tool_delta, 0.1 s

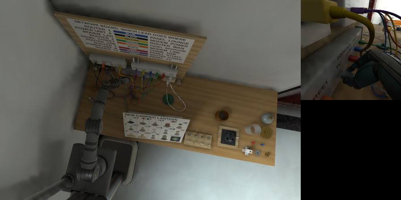R -158 1276 432, 12 73 67, 98 0 -18, 3, tips 10 29 104, 13 51 106, 6 38 52. Base. Camera 1356, 1 98 19, 100 -1 0

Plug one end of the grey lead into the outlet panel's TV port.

R500500501501500500497t505520492i504475489m500500502 B500500500
